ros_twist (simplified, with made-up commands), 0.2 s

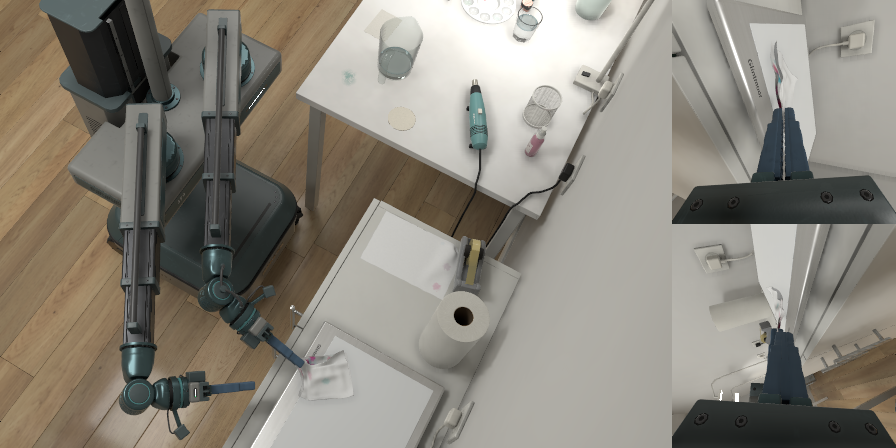R 567 -541 876, 72 61 -33, -43 2 -90, 0. L 630 -438 861, 92 -7 -40, 39 -11 92, 2. Camera 811 -786 2423, -16 40 -90, 87 49 6

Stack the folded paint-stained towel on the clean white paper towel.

right_twist: {linear: {x: 0.000, y: 0.000, z: 0.000}, angular: {x: 0.00, y: 0.00, z: 0.00}}
right_gripper: {position: 0.000}
left_twist: {linear: {x: 0.052, y: 0.004, z: 0.109}, angular: {x: -0.11, y: -0.52, z: 0.10}}
left_gripper: {position: 0.000}
